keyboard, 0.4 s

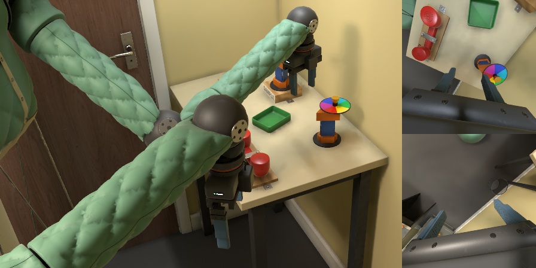R -22 685 707, 0 100 0, 24 0 97, 110. L 214 848 1404, 1 100 0, 82 -1 57, 60. Base. Camera 1072, -6 57 82, 99 11 0

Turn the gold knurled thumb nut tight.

R> w1 L> a21 r2 s7
